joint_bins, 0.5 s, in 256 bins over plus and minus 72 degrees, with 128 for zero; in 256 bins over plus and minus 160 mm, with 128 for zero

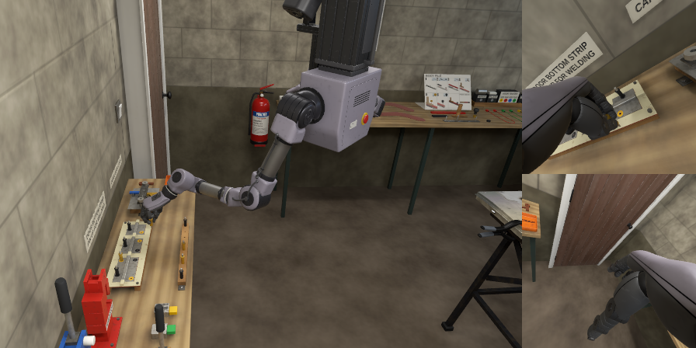R joints 2 62 133 47 -80 37, 454 -396 1216, 0 0 -100, 100 0 0, 96, tips 15 -12 123, 26 105 124, 5 106 125, -16 106 122, -40 102 103. L joints 9 14 75 -25 -60 64, 513 480 933, 7 10 -99, -57 -82 -12, 0, tips 16 -38 124, 21 -52 124, 5 -55 126, -12 -42 56, -27 -39 52. Torso joints 792. Base. Camera -654 1324 1892, 53 -71 -46, -78 -62 5

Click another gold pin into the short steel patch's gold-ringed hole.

128 128 128 128 128 128 255 128 128 128 128 128 128 128 128 128 128 128 128 128 128 128 138 130 108 129 139 129 0 128 129 129 128 128 128 128 129 127 128 127 128 128 127 127 128 128 128 128
